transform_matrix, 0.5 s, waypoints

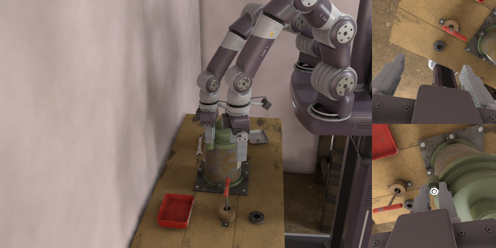R 445 93 967, -1 -1 -100, -13 -99 1, 18. L 346 320 1073, -1 0 -100, 21 -98 0, 94. Base. Camera 355 1351 1728, 12 -87 -48, -99 -11 -5
right matrix: 0.991 -0.132 -0.007 0.445 -0.132 -0.991 -0.007 0.093 -0.006 0.008 -1.000 0.967; gripper: 0.018
left matrix: 0.979 0.206 -0.007 0.346 0.206 -0.979 -0.004 0.320 -0.007 0.002 -1.000 1.073; gripper: 0.094
base: 0.000 0.000 0.000

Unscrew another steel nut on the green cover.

right matrix: 0.330 -0.944 -0.001 0.445 -0.944 -0.330 -0.007 0.093 0.006 0.003 -1.000 0.967
